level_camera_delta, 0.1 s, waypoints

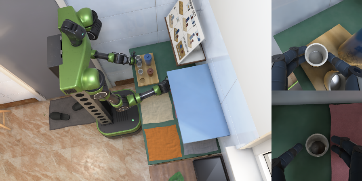R 128 1784 806, 65 74 17, 25 0 -97, 64, tips 0 -41 145, 12 40 147, -12 40 147. L -214 1774 1058, 36 73 58, 84 2 -54, 39, tips 0 28 145, 12 -28 146, -12 -28 146. Base. Camera 1825, -12 91 39, 99 13 0

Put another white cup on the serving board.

R499500500500499500499t500501500i500500500m500500500 L500504500501500499485t500487497i500512497m500513497 B500500500
